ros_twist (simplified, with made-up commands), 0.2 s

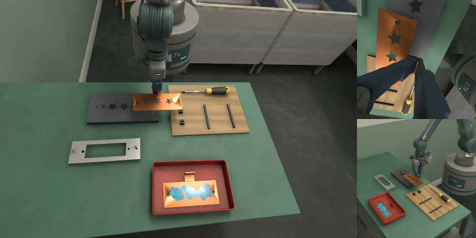R 412 -235 87, -1 1 -100, -92 38 1, 2. Base. Camera 818 -427 604, -41 33 -85, 47 88 11

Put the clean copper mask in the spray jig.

twist: {linear: {x: -0.115, y: -0.185, z: -0.002}, angular: {x: 0.00, y: 0.00, z: 0.00}}
gripper: {position: 0.000}
cmd_vel: {linear: {x: 0.000, y: 0.000}, angular: {z: 0.00}}
